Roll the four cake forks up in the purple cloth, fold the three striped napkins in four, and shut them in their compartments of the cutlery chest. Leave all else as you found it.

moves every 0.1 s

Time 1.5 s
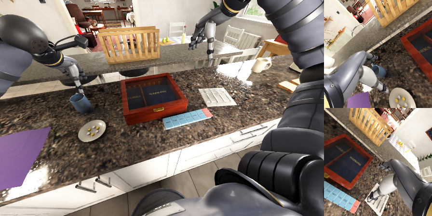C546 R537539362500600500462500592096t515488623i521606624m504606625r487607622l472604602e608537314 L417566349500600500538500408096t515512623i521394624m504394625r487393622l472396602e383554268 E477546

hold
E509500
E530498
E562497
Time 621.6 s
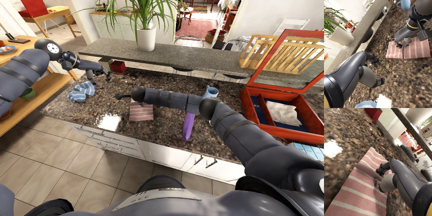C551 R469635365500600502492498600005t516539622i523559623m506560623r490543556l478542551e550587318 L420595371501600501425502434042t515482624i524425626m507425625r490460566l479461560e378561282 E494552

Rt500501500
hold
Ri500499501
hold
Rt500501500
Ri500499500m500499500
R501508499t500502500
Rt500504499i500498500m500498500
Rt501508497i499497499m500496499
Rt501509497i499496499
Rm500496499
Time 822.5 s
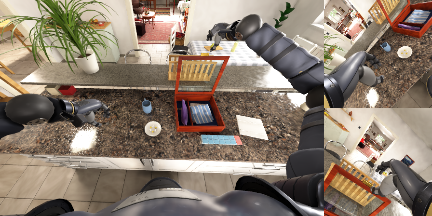C552 R566561408496587549492451587050t515514624i524579626m506579625r490540566l479539560e615554300 L437600314500600500467500406030t515476624i524431625m507431625r490460566l478461560e362553245 E494552

hold
hold
hold
R500501500
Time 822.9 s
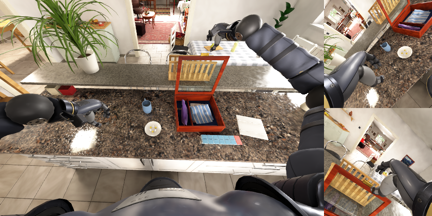C552 R566562408496587549492451587050t515514624i524579626m506579625r490540566l479539560e615554300 L437600314500600500467500406030t515476624i524431625m507431625r490460566l478461560e362553245 E494552

hold
hold
hold
hold
R500502503498500500500t500509500i500491500m500492500
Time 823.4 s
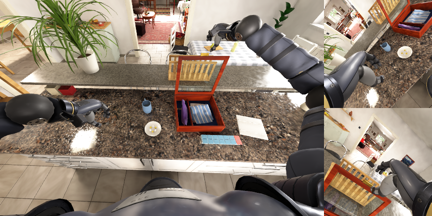C552 R566562408496587548492451587050t515515624i524579626m506579625r490540566l479539560e615554300 L437600314500600500467500406030t515476624i524431625m507431625r490460566l478461560e362553245 E494552

R500504507495501500500t500503500i500499500m500499500
R500506511492501499500t500509499i500496499m500496499r500500499l500500499e488492512 Le499500500
R500508514490501499500t500504500i500495500m500495500r500499500l501500500
R501508516489501499500i500495500m500495500r500499500l501500500
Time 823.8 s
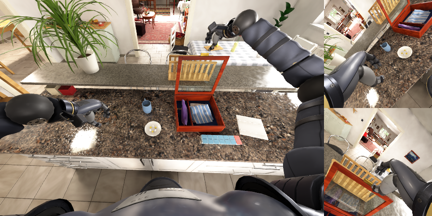C552 R567565413497593537493463593035t515523624i524572625m506573625r490540566l479539559e610552305 L437600314500600500467500406030t515476624i524431625m507431625r490460566l478461560e362553245 E494552

R501509515489500499500t500502500i500496500r500500501
R501508515489500499500
R501508514490501499500t501509498i499495499m500496499r500501498l500500498
R500506512492501499500t500501500i500499500m500499500r500500499l499500500
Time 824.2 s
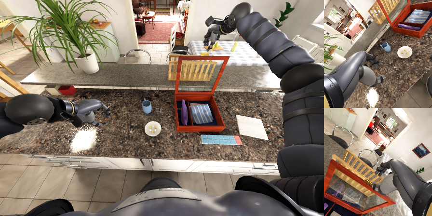C552 R567569419498598521493479597026t516527623i523568625m506569625r490540565l479539559e600549312 L437600314500600500467500406030t515476624i524431625m507431625r490460566l478461560e362553245 E494552

R500505508494501499500t500508498i500496499m500496499r500500498l500500499
R501502504t499498500i500501500m500500501r500500501l500500501
Rt500506499i500497500m500496499r500500499l500500499
Rt500499501i500501501m500500501r500500501l500500501
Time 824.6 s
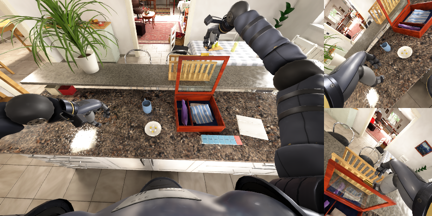C552 R567570420499598518493482598021t515530623i523567625m506567624r490540565l479539559e596548315 L437600314500600500467500406030t515476624i524431625m507431625r490460566l478461560e362553245 E494552

Rt501507499i500496500m500496499r500500498l500500499
Rt500494502i500502501m500502501r500500501l500500501
Ri500502500
R499502500
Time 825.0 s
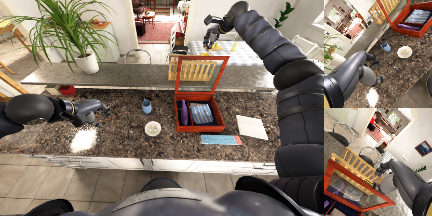C552 R567570420499598518493482598026t515527624i523568625m506568625r490540565l478539559e596548315 L437600314500600500467500406030t515476624i524431625m507431625r490460566l478461560e362553245 E494552

R499504500
R500507499
R501510498
R501512498
